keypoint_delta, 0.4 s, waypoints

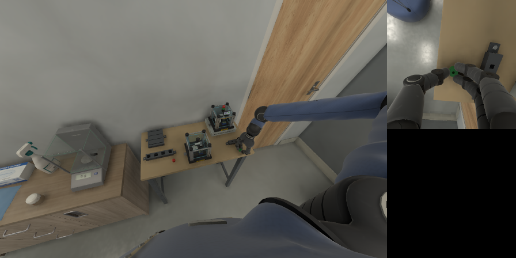R 355 835 536, -3 100 5, -34 -6 94, 7, tips 0 -15 175, 15 15 177, -15 15 177. Base. Head -14 48. Camera 857, 0 75 67, 100 0 0

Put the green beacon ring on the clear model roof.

R482452499496499507501500493t500512495i500491497m500491496 B500500500 E500500
